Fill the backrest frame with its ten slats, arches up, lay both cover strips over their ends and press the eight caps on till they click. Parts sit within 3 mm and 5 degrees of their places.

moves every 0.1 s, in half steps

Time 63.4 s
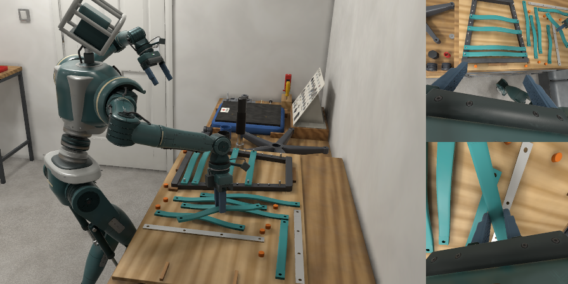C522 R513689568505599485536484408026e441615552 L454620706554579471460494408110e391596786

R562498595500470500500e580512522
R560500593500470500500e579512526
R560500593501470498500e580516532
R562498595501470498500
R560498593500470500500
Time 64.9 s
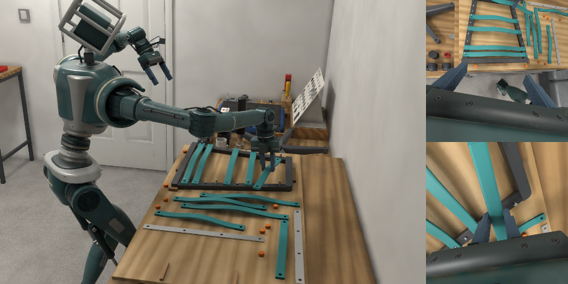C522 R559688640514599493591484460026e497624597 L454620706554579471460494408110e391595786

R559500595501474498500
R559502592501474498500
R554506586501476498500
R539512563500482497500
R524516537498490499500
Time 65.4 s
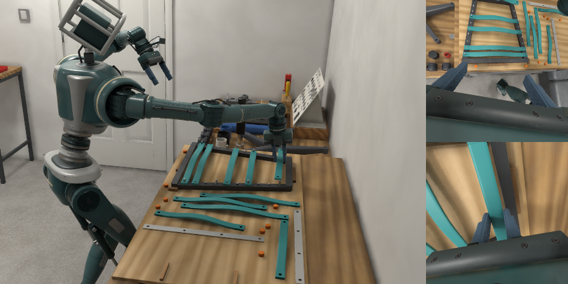C522 R574689665516599497597484483026e503627626 L454620706554579471460494408110e391595786

R510512513500496500500
R503506503
hold
hold
hold
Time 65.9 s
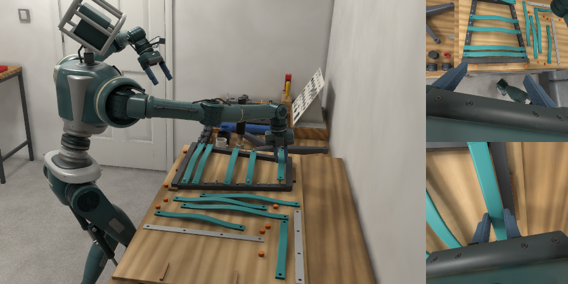C522 R576691667516599497598484485026e503628630 L454620706554579471460494408110e391595786

R500504500
R498508499
R497512500
R498512499
R500512500
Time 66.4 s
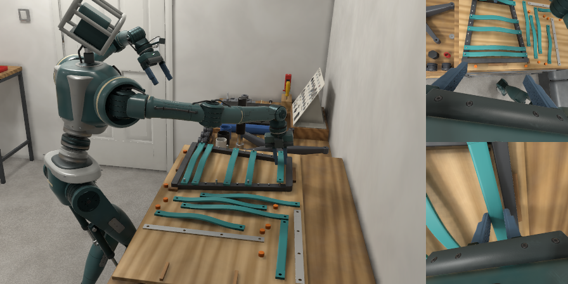C522 R575694667516599497598484485026e503629630 L454620706554579471460494408110e391595786

R501512498
R500510500
R500510500
R500512500
R500512500
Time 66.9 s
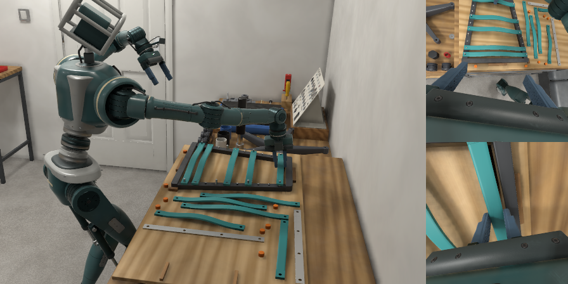C522 R575697667516599497598484485026e503630630 L454620706554579471460494408110e391595786

R500512500
R500508500
hold
hold
R501502498500498500510
R501502498500498500505
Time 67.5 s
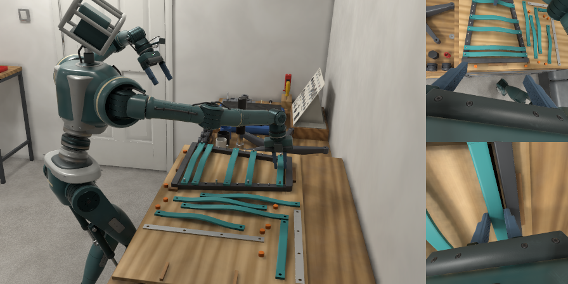C522 R575698667516599497598484485032e503631631 L454620706554579471460494408110e391595786

hold
hold
R499496502
R497482500
R495466496
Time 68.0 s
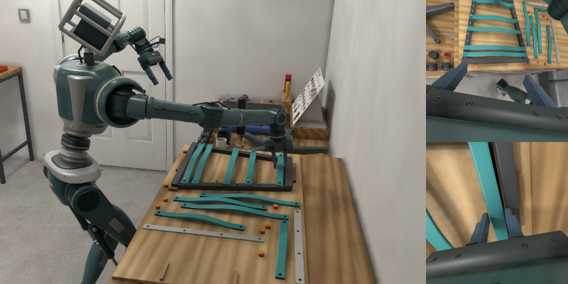C522 R575697667516599497598484486031e503631630 L454620706554579471460494408110e391595786

R491452482501500498500
R488448464500502497503
R490452440499502494500
R491460423
R491466407499500494500
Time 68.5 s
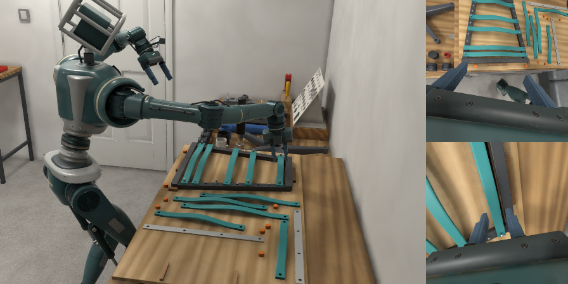C522 R573685655519598497597481485034e502625612 L454620706554579471460494408110e391595786

R491468400499500494500
R491468394498502493500
R491472394498502493500
R489482393498502493500
R489490393498502493500
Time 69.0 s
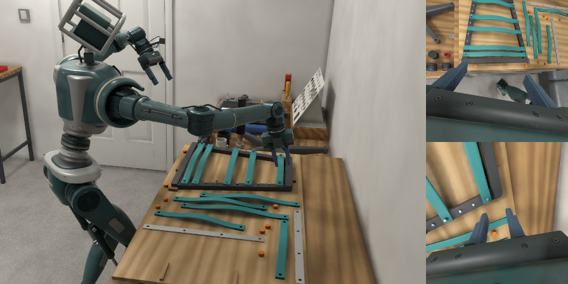C522 R571677628525597496595474484034e493622589 L454620706554579471460494408110e391595786

R491498391498500493500
R491504391498500493500
R491510391498502493500
R489514393498502493500
R489518393498502493500
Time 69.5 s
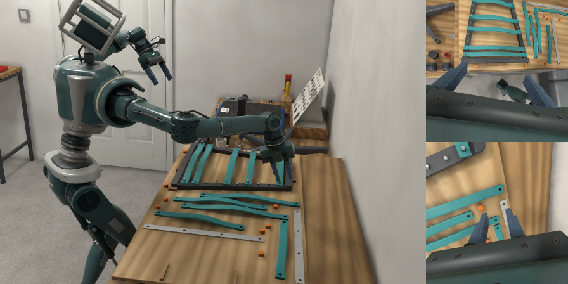C522 R568679600531595494593468484034e481621573 L454620706554579471460494408110e391595786

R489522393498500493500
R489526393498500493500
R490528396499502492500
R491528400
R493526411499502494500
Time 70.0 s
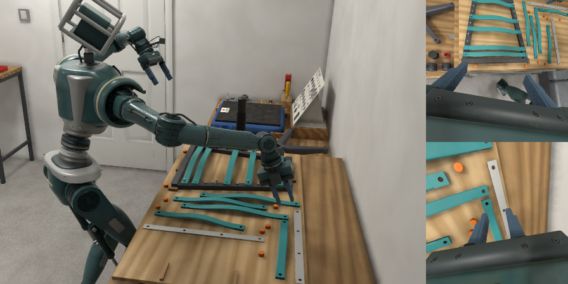C522 R566685572537593493591462483034e472620565 L454620706554579471460494408110e391595786

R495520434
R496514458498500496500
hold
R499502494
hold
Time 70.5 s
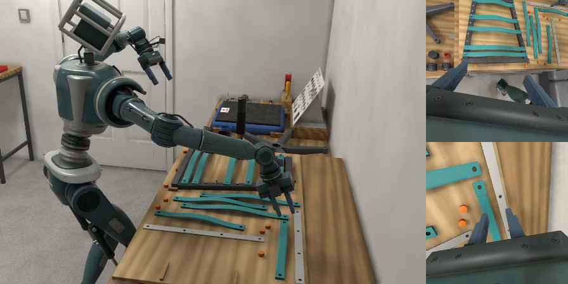C522 R565688562540591492590460483034e470620563 L454620706554579471460494408110e391595786

hold
hold
R493502486
R485504467
R473508439
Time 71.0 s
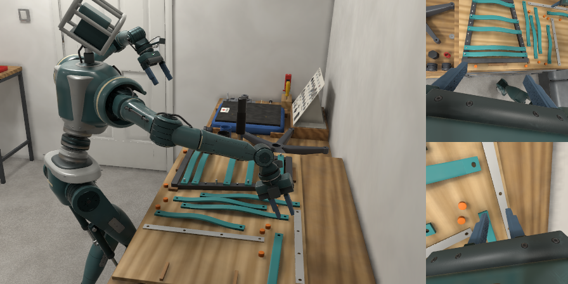C522 R563689559540591492590460483034e469619563 L454620706554579471460494408110e391595786

R462510417500502500500e470500480 Le499500502
R458512403
R459516402
R467526408
R478534425
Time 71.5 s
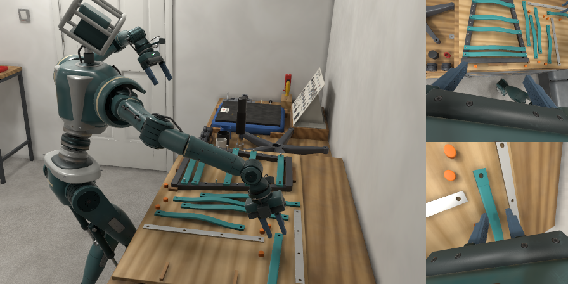C522 R554693536539592492590460482034e463619559 L454620706554579471460494408110e391595786

R494538454
R506538477
R513534490
R514528496500502500500
R510518498
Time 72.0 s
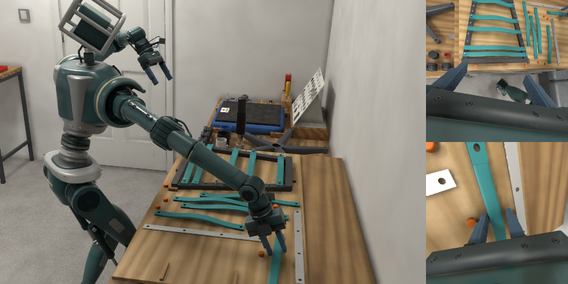C522 R555702529539592492590460482034e471622564 L454620706554579471460494408110e391595786

hold
hold
R499500502500500500466
hold
hold
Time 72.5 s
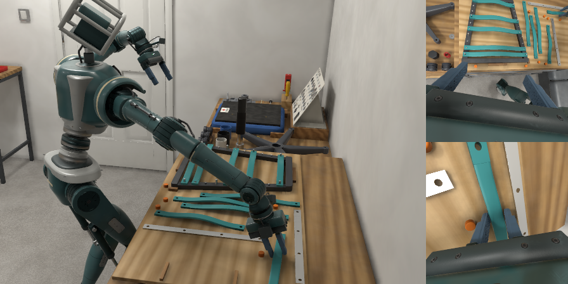C522 R555703529539592492590460482027e472623565 L454620706554579471460494408110e391595786

hold
hold
hold
R500484500
R499466502
R499446504
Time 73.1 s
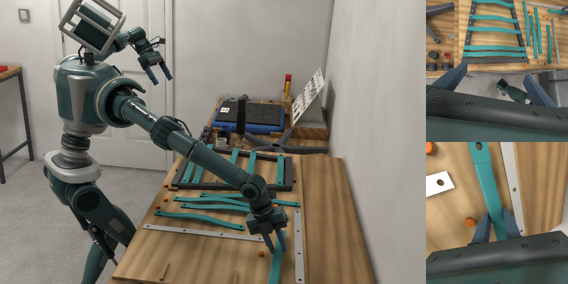C522 R555699529539592492590460482026e470622564 L454620706554579471460494408110e391595786

R501436514
R504446537
R506464562500498500500
R509484587e482496488
R509494603e488500493
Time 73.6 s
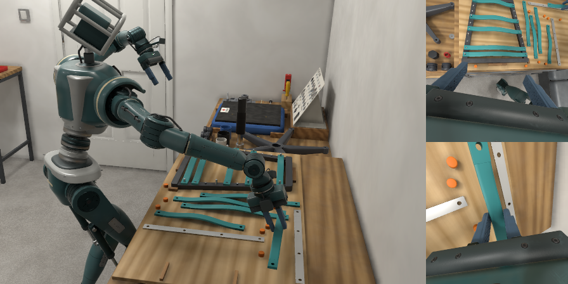C522 R556688544539592492590460482026e463619559 L454620706554579471460494408110e391595786

R511498613
R508500613500498500500
R508502613
R510502611
R510500611
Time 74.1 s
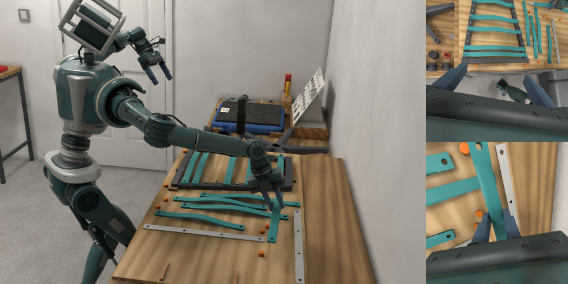C522 R559688573540591491590459483026e465619560 L454620706554579471460494408110e391595786

R510500611
R508500613502498501500
R508500613
R510500611500498500500
R510500611
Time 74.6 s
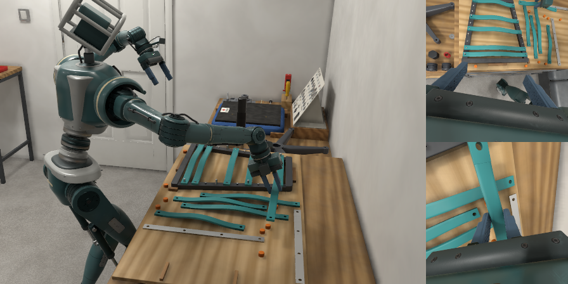C522 R561688602540591492590460484026e475621567 L454620706554579471460494408110e391595786

R508500613
R508500610e550506549
R510500611501498498500e551504555
R510500611e552506563
R510500611500498500500e548506565
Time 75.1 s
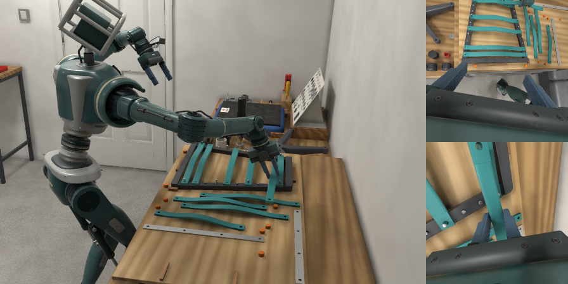C522 R563689631540591493590459485026e488623581 L454620706554579471460494408110e391595786

R510500611
R510500611500498500500
R508500610
R508502607
R507504602
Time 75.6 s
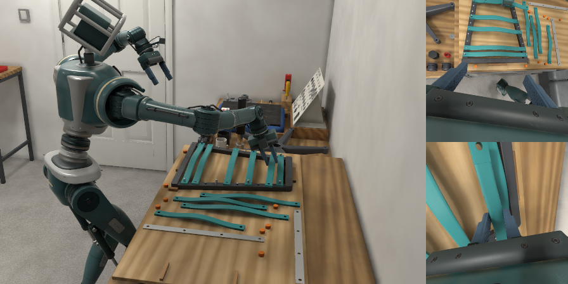C522 R565689660540591493590459486026e499625601 L454620706554579471460494408110e391595786

R506510575
R503516544
R502512517
hold
hold
hold
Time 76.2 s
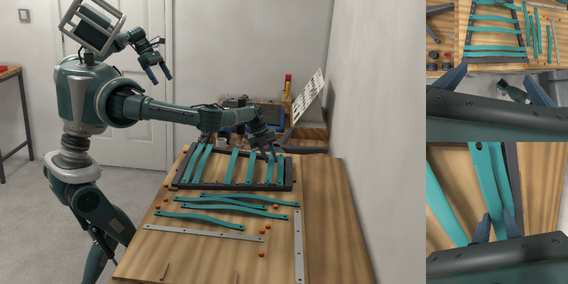C522 R566691668540591493590459486026e501627611 L454620706554579471460494408110e391595786

R498500509500496500500
R497500516500494500500
R497500513
hold
hold
R502500510
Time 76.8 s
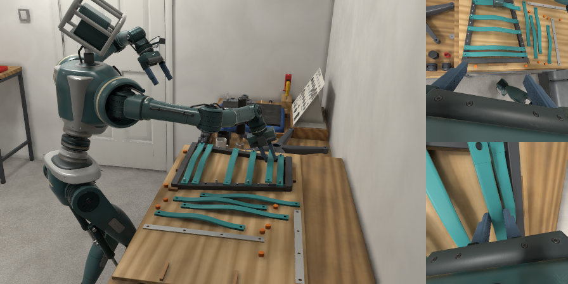C522 R566691671541591494590459488026e502627612 L454620706554579471460494408110e391595786

R505500522
R506500528497500500500
R507500524
R504498514
hold
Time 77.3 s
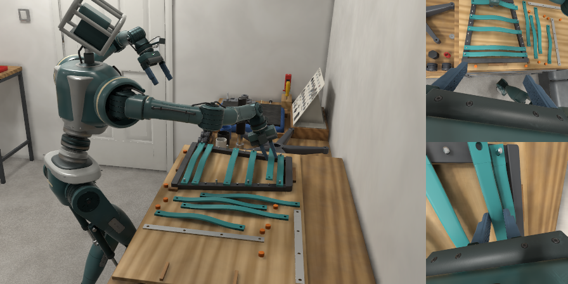C522 R567691676540591493591459489026e503628618 L454620706554579471460494408110e391595786

hold
R500500500
hold
R500506500500498500500
R500510500
R501512498
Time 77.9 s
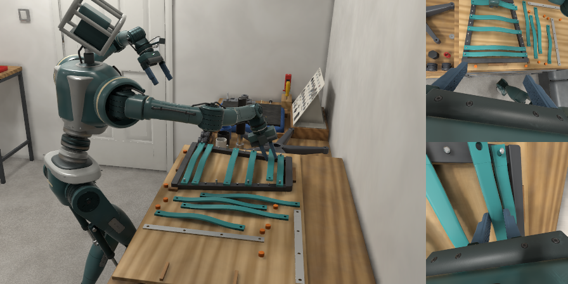C522 R567693676540591494591459489026e502628618 L454620706554579471460494408110e391595786

R500512500
R500512500
R500510500
R500510500
R500512500
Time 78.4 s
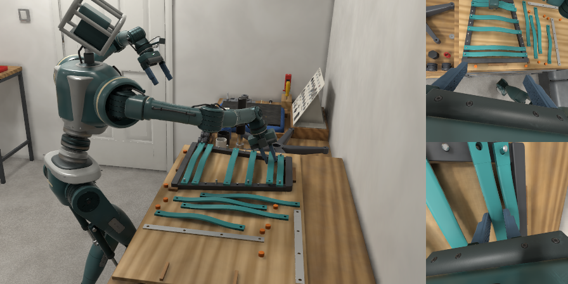C522 R567696676540591494591459489026e502629619 L454620706554579471460494408110e391595786

R500512500
R500512500
R500512500
R500506500
hold
hold
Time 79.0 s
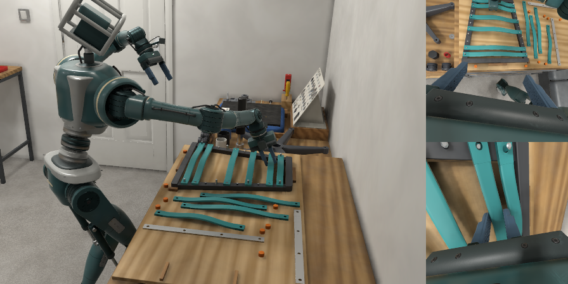C522 R567698676541591494591459489026e502630619 L454620706554579471460494408110e391595786

R500504500502500501510
R500504500502500501506
hold
hold
R497490500
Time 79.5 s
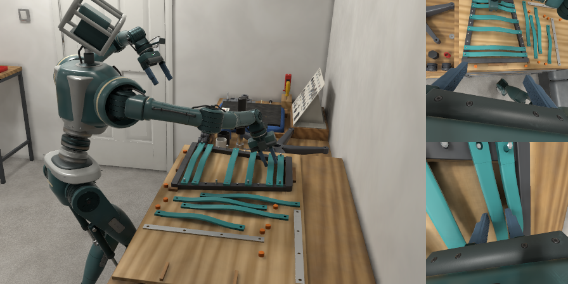C522 R567698676540591494591459489032e502631619 L454620706554579471460494408110e391595786

R492476501
R481464495501502498500
R471456482502508501500
R466462462503516503508
R466476441505526504500
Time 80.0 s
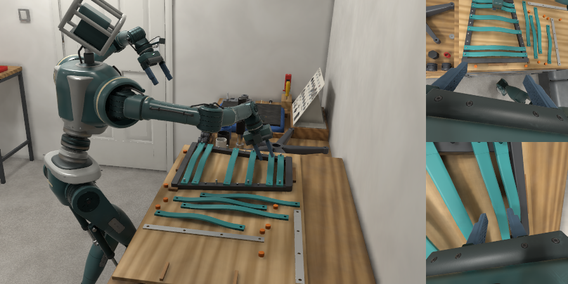C522 R562690672540592493590460484038e502627612 L454620706554579471460494408110e391595786

R464494424508532506500
R463498418508534506500
R463500416508536506500
R465500417508538506500
R466502418511538506500
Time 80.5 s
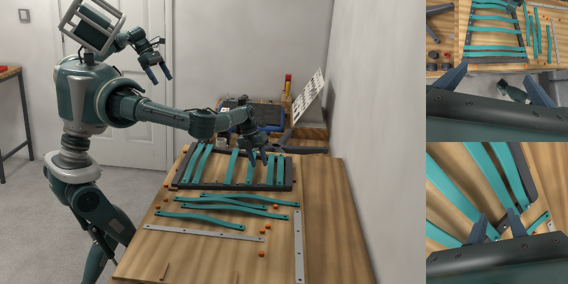C522 R551689649531594488580467451040e495625594 L454620706554579471460494408110e391595786

R465502420511538506500e465486435
R465500420508536506500
R465498422508536506500
R467500424508538506500
R467502424508538506500
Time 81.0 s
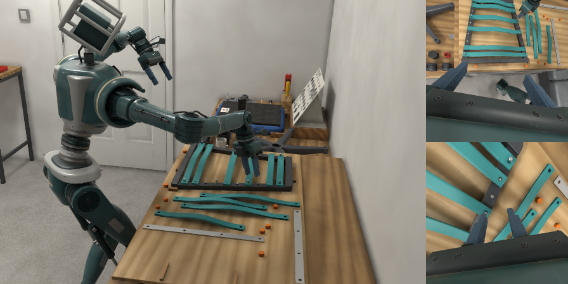C522 R542689628522597487560476424040e486623578 L454620706554579471460494408110e391595786

R467500424508536506500
R467500424508536506500
R467500424508538506500
R467500424511538506500
R467500424511536506500
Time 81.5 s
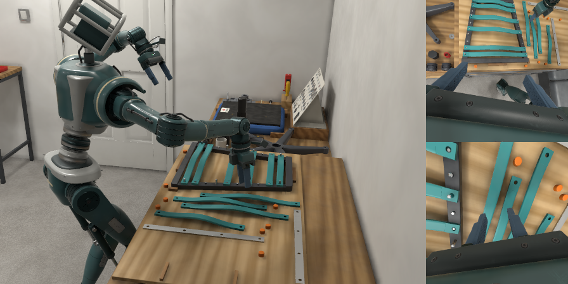C522 R534689608513599489532486406040e473621566 L454620706554579471460494408110e391595786

R465500422508536506500
R465500422508538506500
R465500422508538506500
R465500420508536506500
R463500418508536506500e440496472
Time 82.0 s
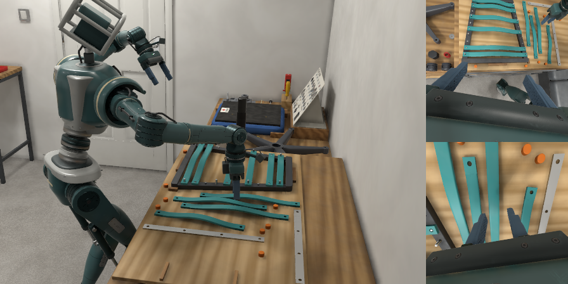C522 R525689588504600494500494400040e459617557 L454620706554579471460494408110e391595786

R463498418509536505500
R465498420509536505500
R469500428506530505500
R478500448505522504500
R488500470503512503500
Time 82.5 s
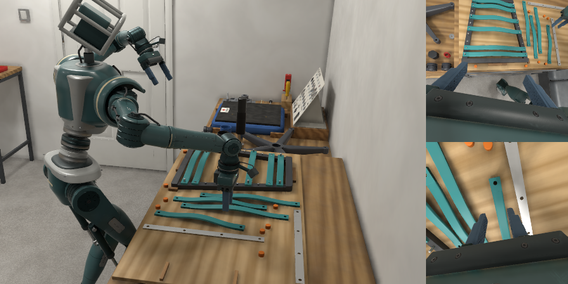C522 R517688571500600500474500403040e446616553 L454620706554579471460494408110e391595786

R495500488
hold
hold
hold
hold
R488502505
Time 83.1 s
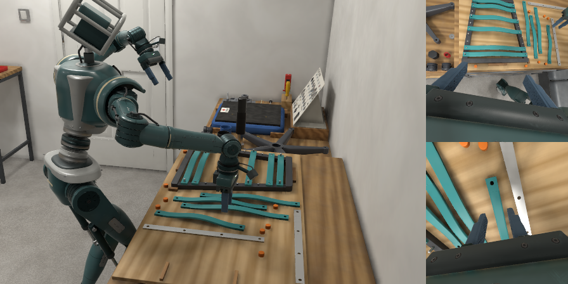C522 R516688570499600500473500404040e445616552 L454620706554579471460494408110e391595786

R470506509
R440512516e454496490
R420518522e441492490
R416528524e439492492
R428536521e454494496
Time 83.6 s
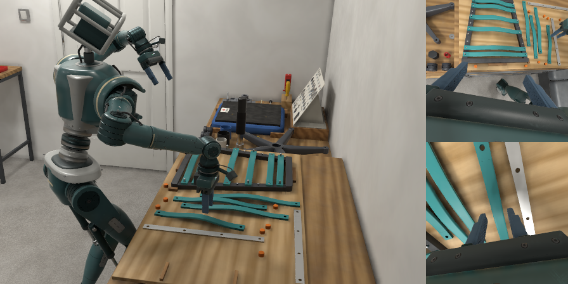C522 R499693575500600500473500404040e434614550 L454620706554579471460494409110e391595786

R452540515e471498497
R474540507
R492536504
R497532500
R500518500
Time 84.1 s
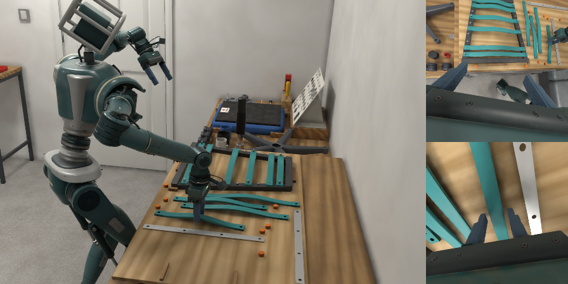C522 R494703576499600500473500404040e432614550 L454620706554579471460494408110e391595786

R501506498
hold
R500500500500500500460
hold
hold
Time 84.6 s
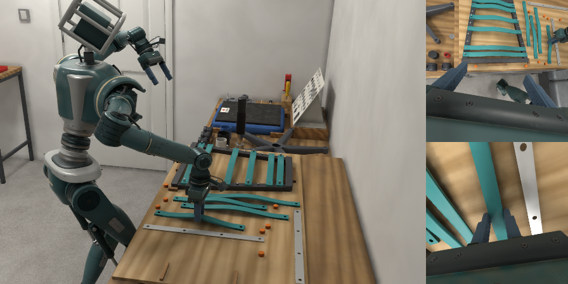C522 R494703576499600500473500404026e432614550 L454620706554579471460494408110e391595786

hold
hold
hold
R500484500
R502466501
R502444504500498500500e480496499
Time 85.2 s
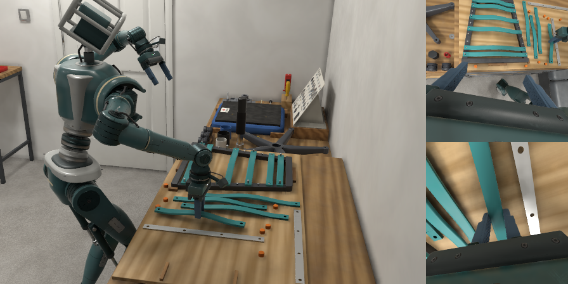C522 R495698576499600500473500404025e431613550 L454620706554579471460494408110e391595786

R507436511500496500500e487498500
R520446529500486500500e510500500
R533468551500476500500e542504503
R544486567499468502500e569510507
R548494573500464500500e576512511
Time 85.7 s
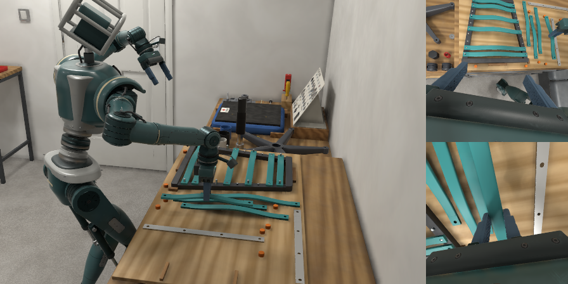C522 R502688587499600499492499400025e437614551 L454620706554579471460494408110e391595786

R552498576500464500500
R550500577500462500500
R549500576500462500500
R547500572501462498500
R547500572501462498500
